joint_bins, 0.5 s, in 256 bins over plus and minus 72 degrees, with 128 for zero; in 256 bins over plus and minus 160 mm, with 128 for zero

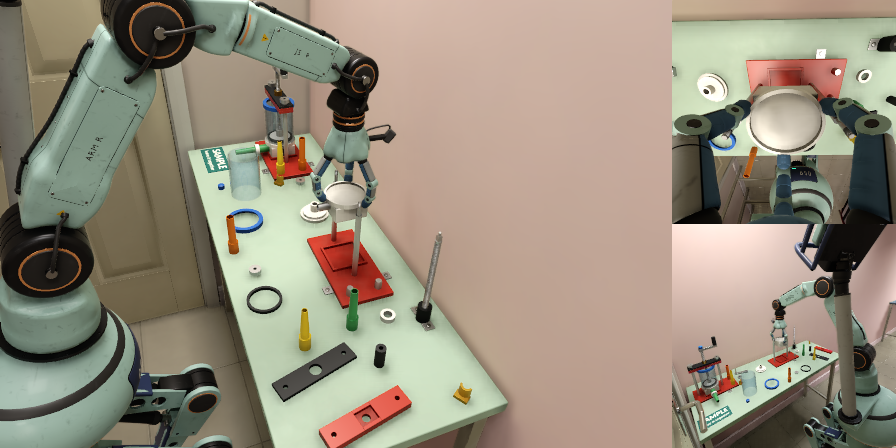R joints -10 16 88 -2 63 131, 498 80 186, 0 0 -100, -52 -86 0, 82, tips 0 -48 146, 45 25 147, -41 23 146. Torso joints 107. Base. Camera 158 -691 741, 31 73 -60, 93 -36 3

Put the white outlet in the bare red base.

129 141 138 128 105 128 121 128 128 128 128 128 128 128 128 128 128 128 128 128
